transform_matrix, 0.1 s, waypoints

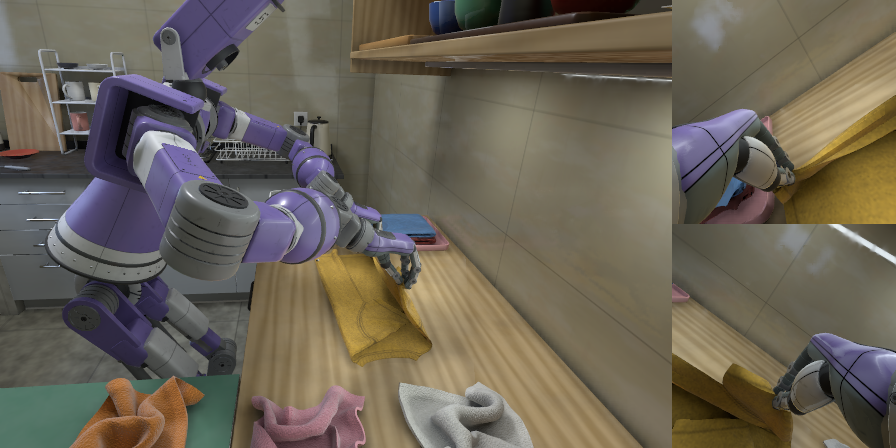R 524 -232 118, 35 1 -94, 94 4 35, 0, tips 15 39 125, 21 52 126, 5 50 126, -12 47 122. L 532 64 53, 21 1 -98, -98 -5 -21, 0, tips 15 -40 125, 19 -54 126, 4 -49 127, -12 -47 122. Base. Camera 268 -909 528, 15 91 -38, 99 -15 4
right matrix: -0.045 0.937 0.346 0.524 0.999 0.043 0.014 -0.232 -0.002 0.347 -0.938 0.118; gripper: 0.000; thumb: 0.015 0.039 0.125; index: 0.021 0.052 0.126; middle: 0.005 0.050 0.126; ring: -0.012 0.047 0.122
left matrix: 0.048 -0.977 0.209 0.532 -0.999 -0.047 0.010 0.064 0.000 -0.209 -0.978 0.053; gripper: 0.000; thumb: 0.015 -0.040 0.125; index: 0.019 -0.054 0.126; middle: 0.004 -0.049 0.127; ring: -0.012 -0.047 0.122
base: 0.000 0.000 0.000

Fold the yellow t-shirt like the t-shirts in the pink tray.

right matrix: -0.046 0.897 0.440 0.476 0.999 0.040 0.023 -0.235 0.003 0.441 -0.898 0.092; thumb: 0.017 0.064 0.115; index: 0.019 0.038 0.120; middle: 0.005 0.043 0.122; ring: -0.012 0.048 0.122
left matrix: 0.047 -0.965 0.259 0.516 -0.999 -0.046 0.009 0.063 0.004 -0.259 -0.966 0.045; thumb: 0.017 -0.064 0.116; index: 0.019 -0.038 0.120; middle: 0.004 -0.041 0.122
